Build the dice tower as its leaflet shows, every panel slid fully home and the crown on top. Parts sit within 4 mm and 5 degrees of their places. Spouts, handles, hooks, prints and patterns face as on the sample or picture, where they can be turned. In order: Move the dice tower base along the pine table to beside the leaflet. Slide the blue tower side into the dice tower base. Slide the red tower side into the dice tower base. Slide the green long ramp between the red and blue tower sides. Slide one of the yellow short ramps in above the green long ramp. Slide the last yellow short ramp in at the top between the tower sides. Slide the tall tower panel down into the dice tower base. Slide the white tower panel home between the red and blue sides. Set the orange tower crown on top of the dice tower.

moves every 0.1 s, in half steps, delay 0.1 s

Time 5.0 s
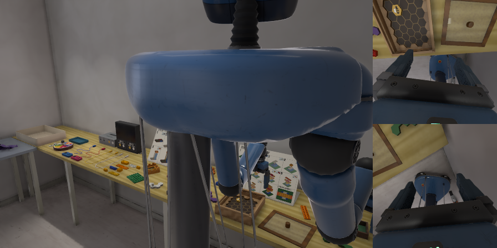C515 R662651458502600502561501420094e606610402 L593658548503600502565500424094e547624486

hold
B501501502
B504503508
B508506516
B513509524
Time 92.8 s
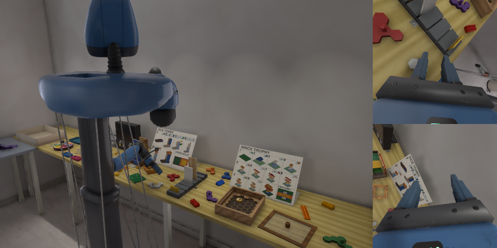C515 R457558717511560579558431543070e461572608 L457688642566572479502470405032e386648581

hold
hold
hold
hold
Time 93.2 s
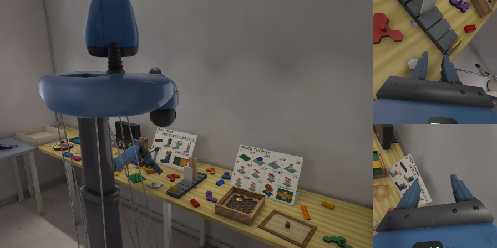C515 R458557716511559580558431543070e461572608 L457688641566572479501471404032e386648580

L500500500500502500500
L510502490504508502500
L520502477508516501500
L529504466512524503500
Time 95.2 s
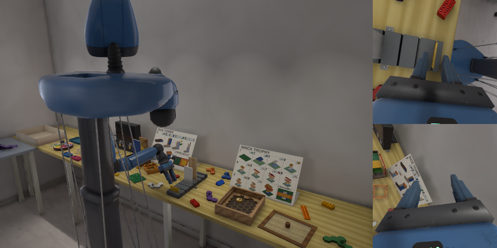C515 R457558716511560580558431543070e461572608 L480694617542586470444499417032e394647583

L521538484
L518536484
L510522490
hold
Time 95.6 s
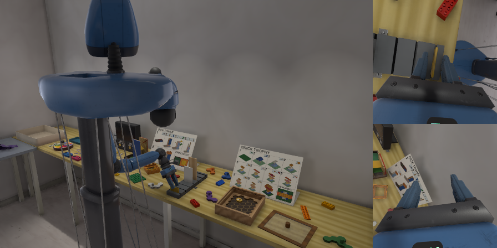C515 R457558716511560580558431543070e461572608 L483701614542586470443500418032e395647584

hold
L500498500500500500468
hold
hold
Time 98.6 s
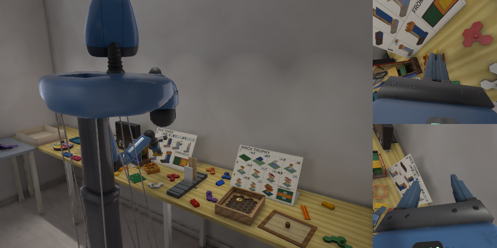C515 R457558716511560580558431543070e461572608 L449667689517575564517562423003e394646590

L452470583524472502500
L452472583524472502500
L451472581525472504500
L448472581525472504500
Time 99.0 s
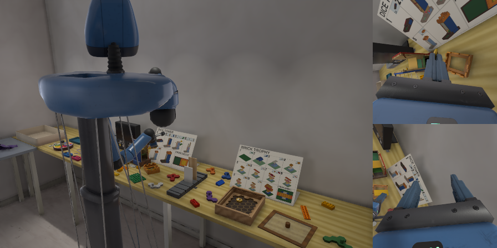C515 R457557716511560580558431543070e461572608 L438660708500562579531575441003e397644597

L447476579522472503500
L449484575520474503500
L453492565517480502500
L472496536511490502500
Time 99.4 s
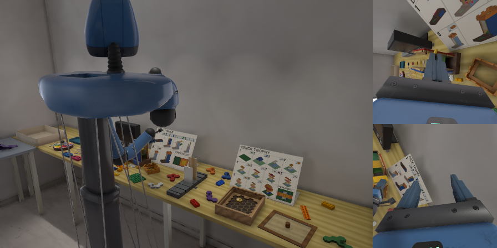C515 R457558716511560580558431543070e461572608 L426656725483548586539584461003e400641606

L493498510
hold
hold
hold
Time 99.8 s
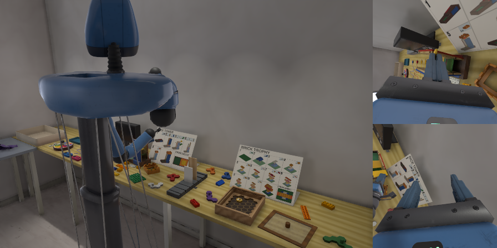C515 R457557716511560580558431543070e461572608 L424655728480545587539585465003e400641607

hold
L494506505
L489510508499500498500
L487510510
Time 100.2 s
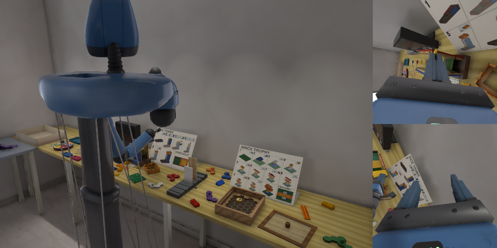C515 R457558716511560580558431543070e461572608 L423657729480545587539585464003e400641607

L489508508
L490508507
L490508507
L489508508
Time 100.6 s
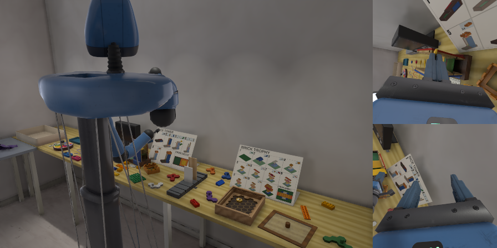C515 R457557716511560580558431543070e461572608 L421659731481546587540585464003e399641608

L490506510
L494504505
hold
hold
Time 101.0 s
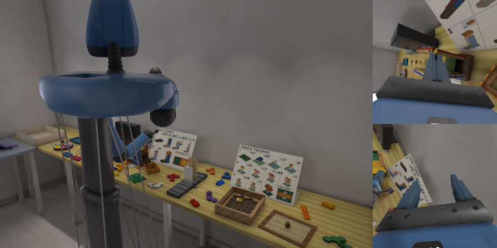C515 R457558716511560580558431543070e461572608 L419660732481546587540585464003e399641608

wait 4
L502498499
hold
hold
L497504502
L490510507499500498500
L481518514
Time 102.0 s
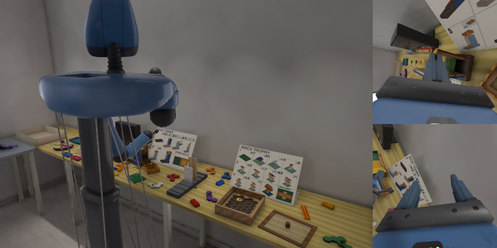C515 R457557716511560580558431543070e461572608 L419661733481546587540584464003e399640609

L474524522
L472526523
L474526522
L479524518
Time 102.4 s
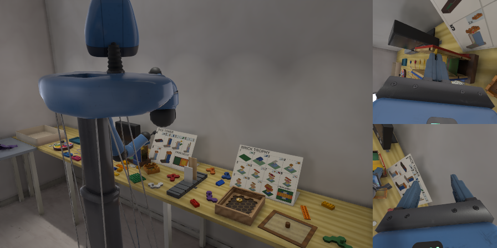C515 R457557716511560580558431543070e461572608 L413665738481546587540584464003e397639612

L485520514
hold
hold
L500508500
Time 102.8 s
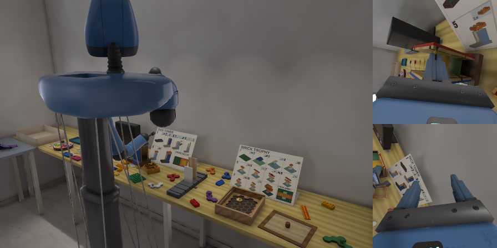C515 R457557716511560580558431543070e461572608 L411667739481546587540584464003e397639613

hold
L500506500
L500504500
L499500498500500500511
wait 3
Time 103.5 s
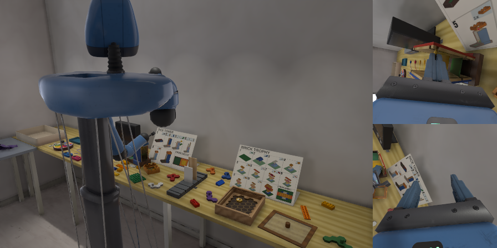C515 R457558716511560580558431543070e461572608 L411667739480546587540585465004e397639613

hold
hold
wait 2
L513488490
L526478478
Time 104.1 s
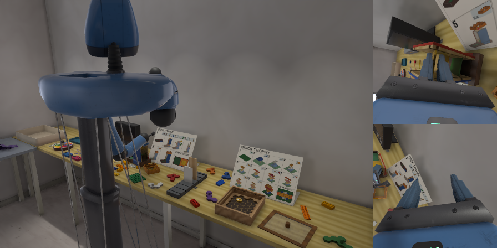C515 R457558716511560580558431543070e461572608 L412666739481546587540584464014e397639612

L538468464
L548462457497502500518
L559470451492508499500
L567480450486516498500
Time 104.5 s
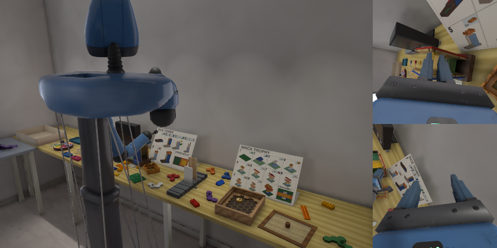C515 R457558716511560580558431543070e461572608 L421660731482547586540584462014e399641607

L571492452479522498500
L570500453476526498500
L568502454475528496500
L567504455475528496500
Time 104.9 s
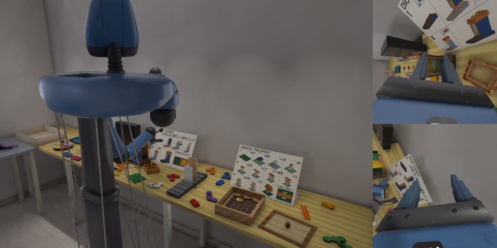C515 R457558716511560580558431543070e461572608 L436658720497561580533576443032e401641605

L567502455475528496500
L567504453475528496500
L565504454476528495500
L564502452476528495500
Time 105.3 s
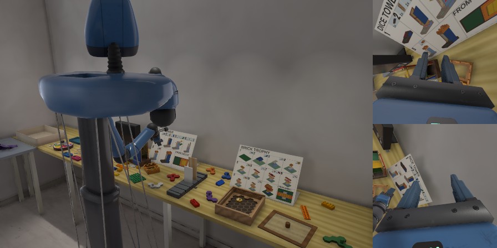C515 R457558716511560580558431543070e461572608 L451659710515574565520562425032e403640607

L564502452476528498500
L561504452476528498500
L561502452475528496500
L562502449475528496500
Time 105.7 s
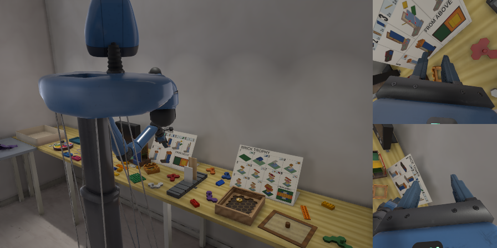C515 R457558716511560580558431543070e461572608 L467660698530585543502545411032e407638610

L560500450476528495500
L559502449476528495500
L559500449478526497500
L559500449476526498500
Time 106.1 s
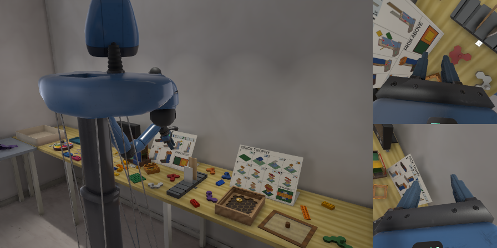C515 R457558716511560580558431543070e461572608 L480660686539590521483529406032e412635614

L558500447475528496500
L558500447476528495500
L558500447476528495500
L557498445478528497500
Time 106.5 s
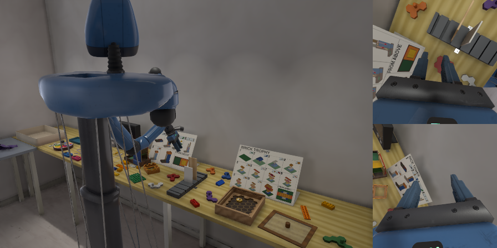C515 R457558716511560580558431543070e461572608 L493661675543590495464512408032e419629618

L555498447478528497500
L553500448476528495500
L543500458480522497500
L532500469486514498500
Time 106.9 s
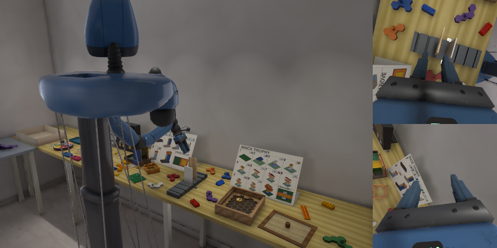C515 R457558716511560580558431543070e461572608 L504661665542587474448500415032e427623622

L518498484493508498500
hold
hold
L497500500
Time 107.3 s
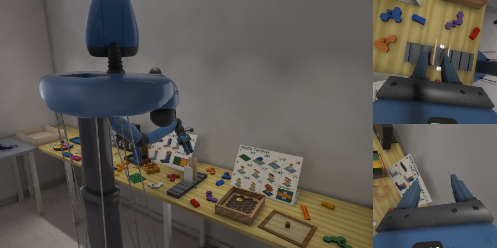C515 R457558716511560580558431543070e461572608 L507660662542585467443496418032e428621623

L500504500
L508518494
L516532488
L518540484
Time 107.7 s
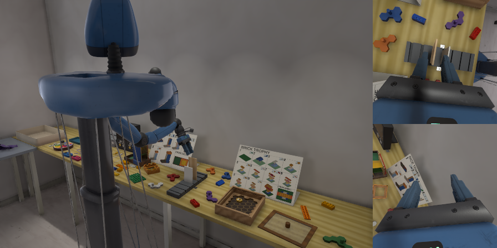C515 R457558716511560580558431543070e461572608 L508663661542585468443496418032e429621622

L518536487502500499500
L511522492
hold
hold
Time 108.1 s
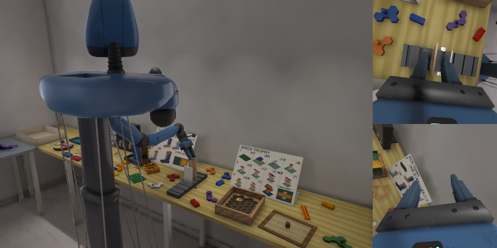C515 R457558716511560580558431543070e461572608 L511670659542585468443497418032e430622621

L498498501500500500468
hold
hold
hold
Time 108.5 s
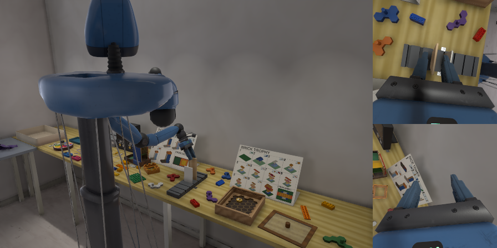C515 R457558716511560580558431543070e461572608 L511670659542585468443497418032e430621621

hold
hold
hold
hold
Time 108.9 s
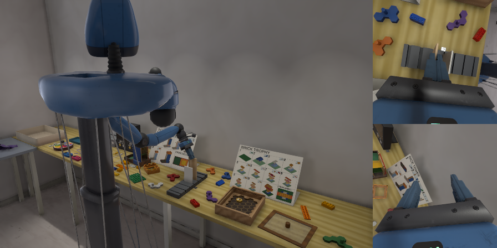C515 R457558716511560580558431543070e461572608 L511670659542585468443497418003e430621621

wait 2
L500486497
L497470500500498500500
L490456510500494500500
L477446522500490500500
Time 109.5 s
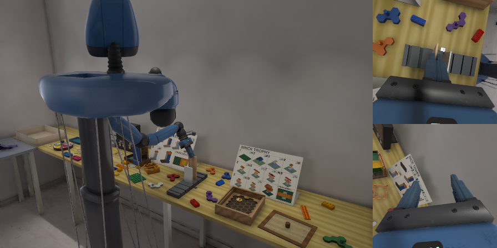C515 R457558716511560580558431543070e461572608 L509662660543585469446497416003e429622621

L457442539502480499500
L442444553502472499500
L433450560500468497500
L431454564500468497500
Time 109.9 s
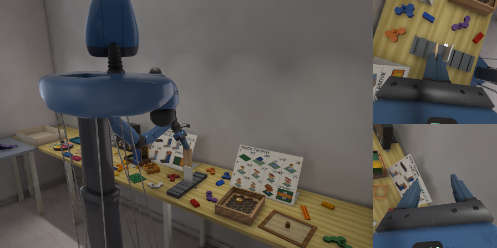C515 R457558716511560580558431543070e461572608 L496651672550584480465499406003e422625623

L431458564502468499500
L431458564502468499500
L429460563502470499500
L428460564502470499500
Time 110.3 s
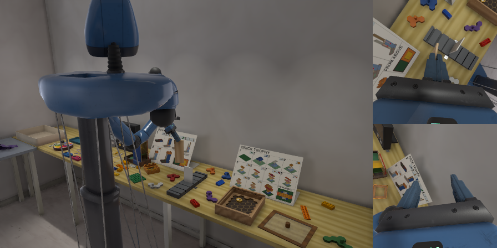C515 R457558716511560580558431543070e461572608 L481641687554584494488500401003e414626627

L428460564502468499500
L426460565503468498500
L426460565503468498500
L425462563502468499500
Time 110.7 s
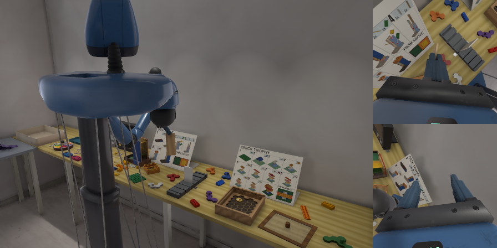C515 R457558716511560580558431543070e461572608 L466634699555583507510502401003e407625631

L425462563502468499500
L424462562503470498500
L423460560503470498500
L421460559500468497500
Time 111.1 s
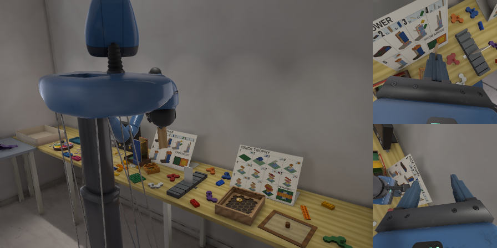C515 R457558716511560580558431543070e461572608 L449625713553582521533503406003e401622637

L420462557499468498500
L417462557500468500500
L415462553500466500500
L414464552498466501500
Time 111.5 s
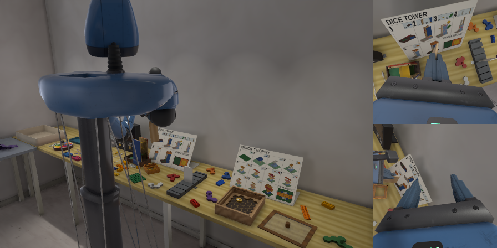C515 R457558716511560580558431543070e461572608 L431617726547582533556501417003e394617643

L412468546497468502500
L414476539494468505500
L436498528494476505500
L462516516496486505500
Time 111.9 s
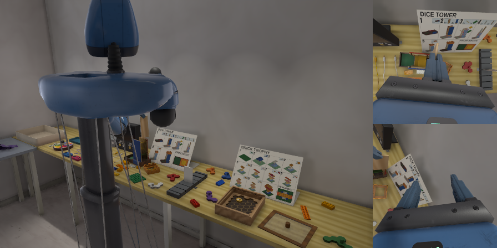C515 R457558716511560580558431543070e461572608 L413613735537584539573500431003e388612648

L484516505
L497506500
hold
hold
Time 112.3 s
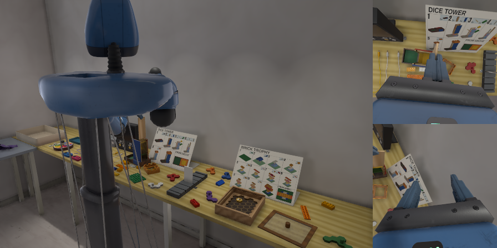C515 R457558716511560580558431543070e461572608 L411615736535585540575501433003e388612648

L503506498499500498500
L503514498
L500518497
L500516497
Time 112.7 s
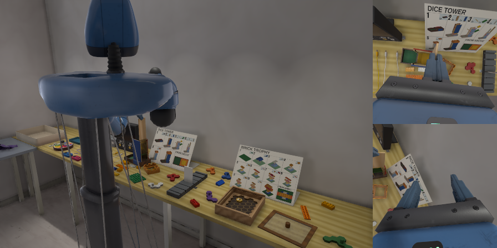C515 R457558716511560580558431543070e461572608 L412618735535585539575500433003e388614647

L502514499
L502514499
hold
L500506500
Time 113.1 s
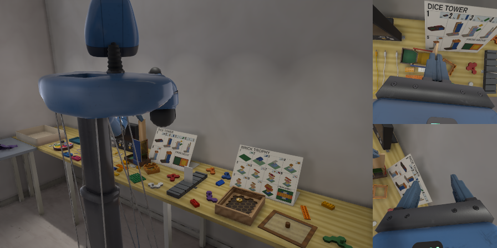C515 R457557716511560580558431543070e461572608 L412620735535585540575500433003e388615646

hold
hold
L500520500
L500538500
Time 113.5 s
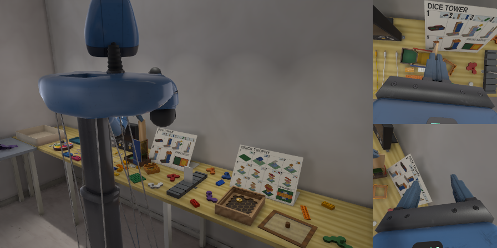C515 R457557716511560580558431543070e461572608 L412621735535585539575500433003e388615645

L502558499
L502570499
L500578500
L501580502
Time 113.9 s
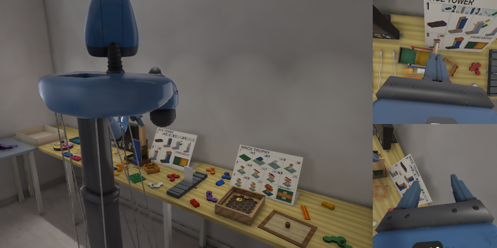C515 R457557716511559580558431543070e461572608 L412634735535585540575500433003e388621641

L501580502
L502578499
L502578499
L502578499
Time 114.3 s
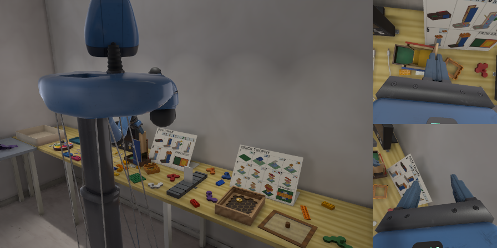C515 R457557716511560580558431543070e461572608 L412651735535585540575500434003e387625636

L502574499
L502566499
L503552500
L503538500
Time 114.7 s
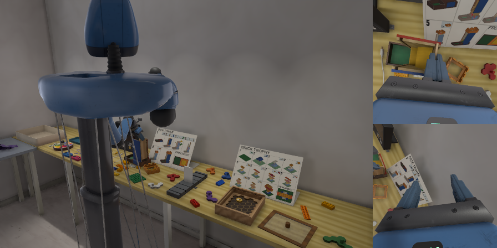C515 R457557716511560580558431543070e461572608 L412663735535585540575500434003e387627634

L503522500
hold
hold
hold
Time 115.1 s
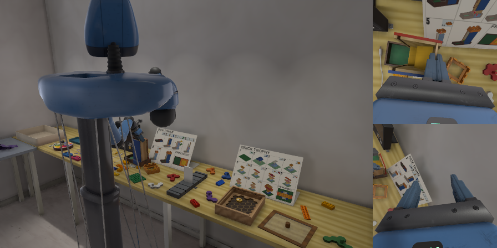C515 R457557716511559580558431543070e461572608 L412663735535585540575500434003e387627634

L502508499
L500502497500500500511
L500500497
hold
